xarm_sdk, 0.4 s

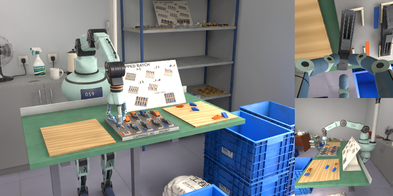R 691 -22 84, 4 -1 -100, 62 78 2, 27, tips 0 -16 146, 12 9 147, -30 17 147. Base. Camera 1967 -436 603, -87 39 -29, 41 91 -1
arm.set_servo_cartesian([691.2, -22.2, 84.1, 179.1, 2.0, 141.3])
arm.set_gripper_position(163)
arm.move_thumb(0.0, -15.6, 146.4)
arm.move_index(12.4, 8.5, 146.8)
arm.move_middle(-29.6, 17.1, 146.5)
base.move(0.0, 0.0, 0.0)

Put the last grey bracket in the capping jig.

arm.set_servo_cartesian([699.1, 10.3, 65.4, 179.0, 2.1, 153.6])
arm.set_gripper_position(74)
arm.move_thumb(0.0, -12.0, 144.8)
arm.move_index(8.4, 2.8, 144.0)
arm.move_middle(-29.7, 17.1, 146.5)
base.move(-0.1, 0.1, 0.0)
